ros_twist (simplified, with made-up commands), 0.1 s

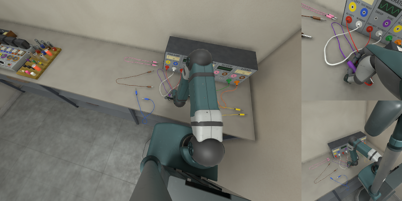R 478 144 848, 5 33 -94, 99 -15 0, 8, tips 18 31 107, 18 64 108, 6 43 74. Base. Camera -2 189 1756, 40 11 -91, 26 -96 0

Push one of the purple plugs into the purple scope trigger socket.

twist: {linear: {x: 0.000, y: 0.000, z: 0.000}, angular: {x: 0.00, y: 0.00, z: 0.00}}
gripper: {position: 0.007}
thumb: {thumb_x: 0.001, thumb_y: 0.009, thumb_z: -0.005}
index: {index_x: 0.006, index_y: -0.029, index_z: -0.010}
middle: {middle_x: 0.000, middle_y: 0.000, middle_z: -0.021}
cmd_vel: {linear: {x: 0.000, y: 0.000}, angular: {z: 0.00}}
